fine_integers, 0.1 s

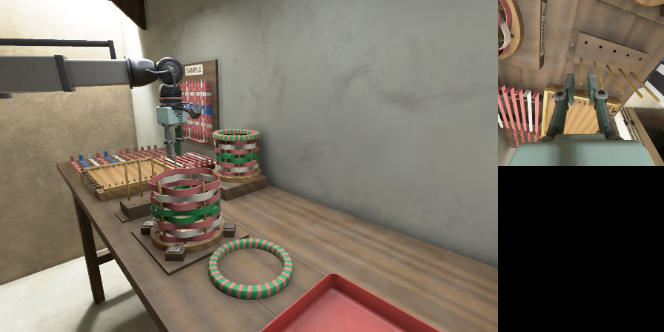R 706 -185 151, 0 0 -100, -95 -31 0, 20. Base. Camera 364 -893 327, 65 71 -28, 74 -67 0
70587,-18542,15082,25394,-18463,24,1998,0,0,0

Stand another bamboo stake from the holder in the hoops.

70573,-18538,15071,25394,-18462,23,0,-7,-1,0
